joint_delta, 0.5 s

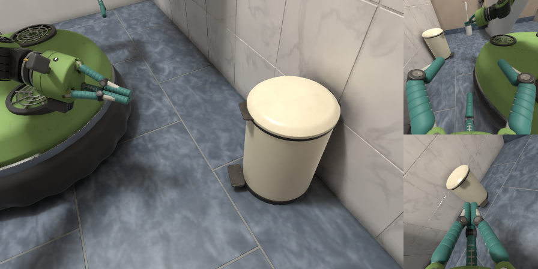R joints -40 36 -31 110 -76 -73 -56, 265 -355 300, 77 -56 -30, -61 -79 -10, 2. L joints -7 22 -6 85 98 -90 97, 300 99 319, -12 -97 -22, -93 3 36, 102. Torso joints 289. Camera 247 -774 609, 24 63 -74, 90 -43 -7

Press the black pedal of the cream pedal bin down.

R643565515421734634242499
